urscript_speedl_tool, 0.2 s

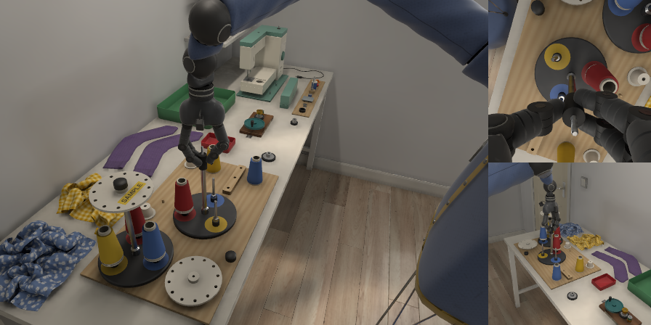R -89 524 749, 0 100 0, -100 0 3, 10, tips 0 -16 176, 15 14 177, -15 18 178. Base. Camera 1503, 2 58 81, 100 -4 0

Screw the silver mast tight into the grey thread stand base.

speedl(in_tool([0.007, -0.002, 0.003, 0.01, 0.02, 0.07]), a=5)
rq_move(255)
set_thumb([0.000, 0.000, 0.000])
set_index([0.000, 0.000, 0.000])
set_middle([0.000, 0.000, 0.000])
set_base([0.000, 0.000, 0.00])
